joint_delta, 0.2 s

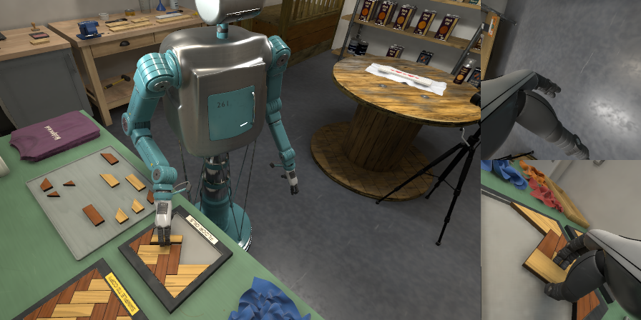R joints -32 13 4 118 -25 -45 52, 303 -364 833, 20 -12 -97, 83 -50 23, 34, tips 15 21 124, 24 70 126, 7 70 125. L joints -15 14 0 55 1 -20 -1, 152 391 575, -34 24 -91, -94 -1 34, 96, tips 15 12 123, 21 -106 124, 4 -106 125. Torso joints 415. Base. Camera 854 -474 1680, -61 44 -66, 54 84 7

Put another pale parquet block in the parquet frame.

R500500500502501497499507t500496500i500505500m500505500 B500500500
